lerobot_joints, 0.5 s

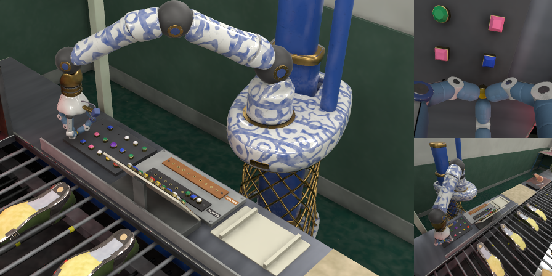R joints 45 54 -24 72 21 56 -32, 352 -506 18, -1 -5 -100, 78 -63 2, 9, tips 0 -13 132, 10 6 132, -10 6 132. Torso joints 465. Base. Camera 1563 471 1068, -75 -34 -57, -42 91 2
{"j1.pos": 45.5, "j2.pos": 53.7, "j3.pos": -24.1, "j4.pos": 72.1, "j5.pos": 20.8, "j6.pos": 56.4, "j7.pos": -32.4, "grip.pos": 6, "thumb_x.pos": 0.0, "thumb_y.pos": -13.0, "thumb_z.pos": 132.3, "index_x.pos": 10.0, "index_y.pos": 6.4, "index_z.pos": 132.4, "middle_x.pos": -10.4, "middle_y.pos": 6.2, "middle_z.pos": 132.3, "t1.pos": 464.7, "forward.pos": 0.0, "left.pos": 0.0, "turn_left.pos": 0.0}

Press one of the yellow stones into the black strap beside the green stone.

{"j1.pos": 36.1, "j2.pos": 42.5, "j3.pos": -25.5, "j4.pos": 90.3, "j5.pos": 19.7, "j6.pos": 50.5, "j7.pos": -28.8, "grip.pos": 0, "thumb_x.pos": 0.0, "thumb_y.pos": -6.1, "thumb_z.pos": 128.4, "index_x.pos": 2.4, "index_y.pos": 0.9, "index_z.pos": 126.4, "middle_x.pos": -1.4, "middle_y.pos": 0.5, "middle_z.pos": 126.5, "t1.pos": 465.2, "forward.pos": 0.0, "left.pos": 0.0, "turn_left.pos": 0.0}
